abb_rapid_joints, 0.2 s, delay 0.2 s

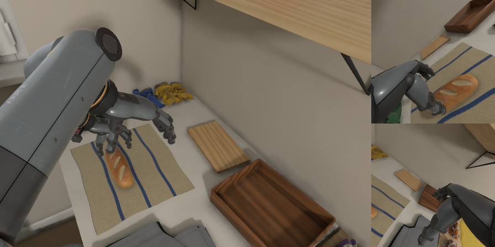R joints 69 85 -49 127 -104 75 -125, 472 -142 369, 0 0 -100, 99 11 0, 96, tips 17 -13 122, 29 106 123, 6 107 125, -18 107 121. L joints -9 25 -40 127 -17 -78 51, 432 130 100, 4 0 -100, -99 -10 -4, 81, tips 17 2 124, 28 -95 125, 6 -95 125, -17 -95 121. Torso joints 718. Camera 405 -538 740, 31 70 -64, 92 -38 3
T_ROB_R: MoveAbsJ [68.6,85.3,-48.7,126.6,-104.2,74.7,-125.0], vmax, fine, tool0;
T_ROB_R: g_MoveTo 96.0;
T_ROB_R: Set_thumb [16.9,-12.7,121.9];
T_ROB_R: Set_index [29.1,106.0,123.5];
T_ROB_R: Set_middle [5.6,107.0,124.6];
T_ROB_R: Set_ring [-18.0,106.8,121.1];
T_ROB_L: MoveAbsJ [-9.2,25.2,-40.2,126.8,-16.7,-77.7,51.1], vmax, fine, tool0;
T_ROB_L: g_MoveTo 80.6;
T_ROB_L: Set_thumb [16.8,1.9,123.7];
T_ROB_L: Set_index [28.0,-94.9,124.9];
T_ROB_L: Set_middle [5.6,-95.4,124.6];
T_ROB_L: Set_ring [-16.9,-95.1,121.0];
Set_torso [718.3];

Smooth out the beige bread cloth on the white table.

T_ROB_R: MoveAbsJ [68.0,83.2,-49.6,128.3,-106.0,73.8,-124.5], vmax, fine, tool0;
T_ROB_R: Set_thumb [16.9,-9.2,123.4];
T_ROB_R: Set_index [29.1,103.5,124.5];
T_ROB_R: Set_middle [5.6,104.5,124.6];
T_ROB_R: Set_ring [-18.0,103.8,121.1];
T_ROB_L: MoveAbsJ [-9.0,26.4,-38.2,126.8,-14.0,-76.3,49.5], vmax, fine, tool0;
T_ROB_L: g_MoveTo 80.8;
T_ROB_L: Set_thumb [16.6,2.7,123.9];
T_ROB_L: Set_index [27.9,-95.3,124.8];
T_ROB_L: Set_middle [5.6,-96.3,124.5];
T_ROB_L: Set_ring [-16.5,-94.9,121.0];
